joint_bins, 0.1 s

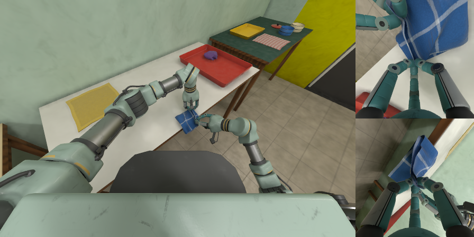R joints 7 25 -11 117 -145 77 128, 477 -119 28, 50 68 -54, 32 43 84, 1, tips 0 -6 148, 7 7 149, -8 5 148. L joints 70 -4 -73 56 -147 104 144, 571 -83 34, 3 -13 -99, -51 85 -12, 0, tips 0 8 148, 4 -3 147, -7 -6 147. Torso joints 333. Base. Head 0 54. Camera 98 -1 587, 58 0 -82, 0 -100 0

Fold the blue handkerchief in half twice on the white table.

127 126 130 125 130 125 126 0 128 128 128 128 128 128 128 128 128 130 124 125 120 131 124 127 0 128 128 128 128 128 128 128 128 128 128 128 128 128 128 128
